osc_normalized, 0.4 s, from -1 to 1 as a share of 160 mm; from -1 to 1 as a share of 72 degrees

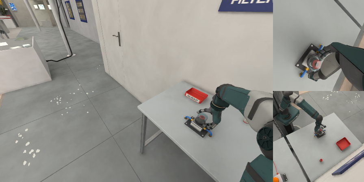R 586 64 92, 29 53 -80, -39 -70 -60, 65, tips 15 8 125, 21 89 125, 3 88 126. Base. Camera 15 215 626, 69 39 -61, 49 -87 0

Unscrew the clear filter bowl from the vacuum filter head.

[0.015, -0.004, 0.001, -0.001, 0.000, 0.603, -0.04, 0.000, 0.000, 0.000, 0.000, 0.000, 0.000, 0.000, 0.000, 0.000, 0.000, 0.000, 0.000]
